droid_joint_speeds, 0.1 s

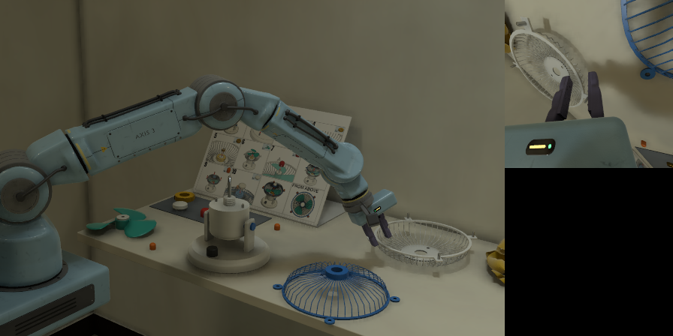R joints 30 66 -3 59 -23 36 -88, 685 -420 74, 27 -35 -90, -79 45 -42, 26. Torso joints 541. Camera -748 -1129 735, 77 56 -30, 60 -80 2

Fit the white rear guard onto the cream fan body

[-0.07, 0.19, -0.09, -0.28, -0.39, -0.06, -0.57, 0.64, 0.000]
